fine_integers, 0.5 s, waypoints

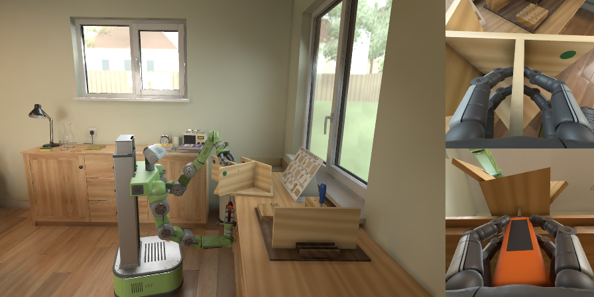R 555 -141 596, 4 -1 100, -27 -96 0, 30, tips 19 -22 144, 18 23 144, -18 26 146, -18 -25 145. L 552 -136 901, 28 -69 -67, -93 -37 -1, 8, tips 19 10 145, 18 -14 146, -18 -14 146, -18 9 145. Base. Camera 72 -1727 1362, 25 95 -20, 97 -26 1
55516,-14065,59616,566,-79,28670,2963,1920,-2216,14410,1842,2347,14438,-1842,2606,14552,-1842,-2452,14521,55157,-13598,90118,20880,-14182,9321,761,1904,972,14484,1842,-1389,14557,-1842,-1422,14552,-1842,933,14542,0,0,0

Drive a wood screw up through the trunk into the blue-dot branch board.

55607,-14093,61087,571,-152,28795,1487,1813,1274,12652,1842,-2554,11459,-1892,-2506,11441,-1942,2521,11459,55469,-13700,88819,21008,-14135,9116,0,1874,-2295,12138,1842,3525,10762,-1842,3517,10654,-1842,-3845,10575,-3,-19,-1
